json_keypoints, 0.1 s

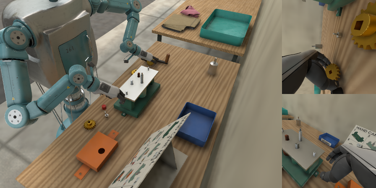R 441 -105 143, -4 38 -93, 99 15 2, 40, tips 15 19 124, 21 74 125, 4 74 125. L 376 405 27, 4 66 -75, -100 -5 -9, 50, tips 15 -12 124, 22 -78 125, 4 -76 125. Base. Camera 851 -625 797, -34 64 -69, 88 48 1
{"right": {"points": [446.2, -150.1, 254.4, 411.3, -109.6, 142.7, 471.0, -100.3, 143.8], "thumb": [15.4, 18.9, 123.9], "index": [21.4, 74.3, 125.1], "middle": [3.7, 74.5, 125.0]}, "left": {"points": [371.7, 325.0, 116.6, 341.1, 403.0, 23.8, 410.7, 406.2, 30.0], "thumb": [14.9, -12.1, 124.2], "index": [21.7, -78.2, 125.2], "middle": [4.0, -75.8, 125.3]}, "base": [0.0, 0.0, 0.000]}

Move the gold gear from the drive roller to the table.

{"right": {"points": [445.3, -153.5, 257.7, 411.8, -109.9, 146.9, 471.2, -100.4, 148.9], "thumb": [15.1, 18.6, 124.1], "middle": [3.8, 73.8, 124.9]}, "left": {"points": [371.7, 324.2, 117.5, 348.6, 402.5, 25.4, 403.3, 405.0, 30.2], "thumb": [17.0, -36.0, 120.2], "index": [21.0, -61.9, 122.2], "middle": [4.5, -65.5, 123.1]}}
